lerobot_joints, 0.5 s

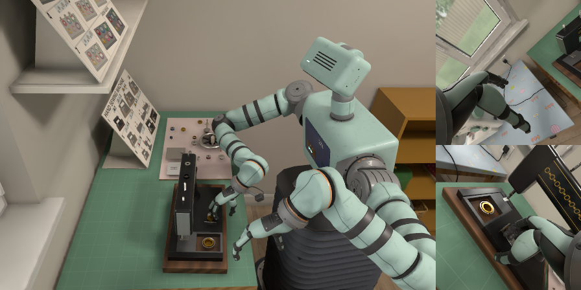R joints 72 27 -74 120 73 -127 142, 413 14 74, 0 0 -100, 100 3 0, 38, tips 13 13 105, 20 63 105, 5 65 105. L joints 15 93 31 125 122 -107 74, 413 363 343, 0 0 -100, -100 0 0, 81, tips 13 10 103, 18 -89 104, 3 -90 105. Torso joints 188. Base. Camera 604 809 966, -16 -79 -59, -98 18 3
{"right_j1.pos": 71.9, "right_j2.pos": 27.4, "right_j3.pos": -74.3, "right_j4.pos": 119.9, "right_j5.pos": 72.8, "right_j6.pos": -127.1, "right_j7.pos": 141.7, "right_grip.pos": 47, "right_thumb_x.pos": 13.0, "right_thumb_y.pos": 13.2, "right_thumb_z.pos": 104.6, "right_index_x.pos": 19.8, "right_index_y.pos": 63.0, "right_index_z.pos": 105.5, "right_middle_x.pos": 5.4, "right_middle_y.pos": 65.1, "right_middle_z.pos": 105.0, "left_j1.pos": 14.6, "left_j2.pos": 93.2, "left_j3.pos": 31.2, "left_j4.pos": 125.3, "left_j5.pos": 122.1, "left_j6.pos": -106.6, "left_j7.pos": 74.3, "left_grip.pos": 100, "left_thumb_x.pos": 12.7, "left_thumb_y.pos": 10.3, "left_thumb_z.pos": 103.3, "left_index_x.pos": 17.8, "left_index_y.pos": -89.0, "left_index_z.pos": 104.3, "left_middle_x.pos": 3.4, "left_middle_y.pos": -89.5, "left_middle_z.pos": 105.2, "t1.pos": 188.4, "forward.pos": 0.0, "left.pos": 0.0, "turn_left.pos": 0.0}

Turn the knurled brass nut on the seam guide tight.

{"right_j1.pos": 72.1, "right_j2.pos": 29.2, "right_j3.pos": -71.8, "right_j4.pos": 115.2, "right_j5.pos": 69.3, "right_j6.pos": -119.3, "right_j7.pos": 132.2, "right_grip.pos": 50, "right_thumb_x.pos": 13.0, "right_thumb_y.pos": 13.2, "right_thumb_z.pos": 104.6, "right_index_x.pos": 19.8, "right_index_y.pos": 66.0, "right_index_z.pos": 105.5, "right_middle_x.pos": 4.9, "right_middle_y.pos": 65.2, "right_middle_z.pos": 105.3, "left_j1.pos": 14.6, "left_j2.pos": 93.1, "left_j3.pos": 31.4, "left_j4.pos": 125.4, "left_j5.pos": 122.2, "left_j6.pos": -106.6, "left_j7.pos": 74.4, "left_grip.pos": 100, "left_thumb_x.pos": 12.7, "left_thumb_y.pos": 10.3, "left_thumb_z.pos": 103.3, "left_index_x.pos": 17.8, "left_index_y.pos": -89.0, "left_index_z.pos": 104.3, "left_middle_x.pos": 3.4, "left_middle_y.pos": -89.5, "left_middle_z.pos": 105.2, "t1.pos": 188.4, "forward.pos": 0.0, "left.pos": 0.0, "turn_left.pos": 0.0}
